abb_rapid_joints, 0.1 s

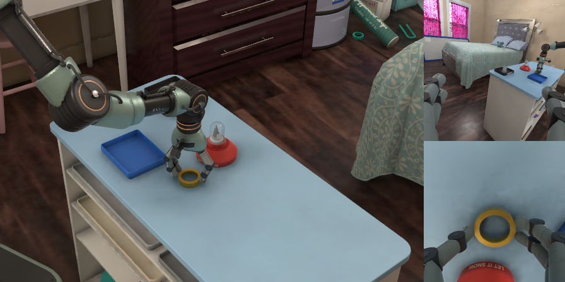R joints -6 41 72 44 -71 -110, 360 -531 25, 0 0 -100, -13 99 0, 55, tips 0 -36 146, 12 35 147, -12 36 147. L joints 13 37 47 124 -91 -17, 495 356 225, 39 -92 -7, -91 -39 9, 126, tips 0 75 145, 12 -74 147, -12 -74 147. Torso joints 776. Base. Camera -797 -1260 1201, 68 39 -62, 50 -86 1
T_ROB_R: MoveAbsJ [-5.6,41.1,72.2,43.8,-71.0,-109.7], vmax, fine, tool0;
T_ROB_R: g_MoveTo 54.6;
T_ROB_R: Set_thumb [0.0,-36.2,145.5];
T_ROB_R: Set_index [11.5,35.3,146.5];
T_ROB_R: Set_middle [-11.5,35.8,146.9];
T_ROB_L: MoveAbsJ [12.7,36.7,46.9,124.1,-91.4,-17.2], vmax, fine, tool0;
T_ROB_L: g_MoveTo 126.1;
T_ROB_L: Set_thumb [0.0,75.1,145.4];
T_ROB_L: Set_index [11.5,-74.1,146.5];
T_ROB_L: Set_middle [-11.5,-74.1,146.5];
Set_torso [776.2];
Set_base [0.0,0.0,0.0];

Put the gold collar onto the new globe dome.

T_ROB_R: MoveAbsJ [-4.8,40.1,70.4,42.8,-70.1,-110.6], vmax, fine, tool0;
T_ROB_R: g_MoveTo 37.9;
T_ROB_R: Set_thumb [0.0,-35.1,145.5];
T_ROB_R: Set_index [11.5,34.2,146.5];
T_ROB_R: Set_middle [-11.5,30.8,146.9];
Set_base [0.0,0.1,0.0];
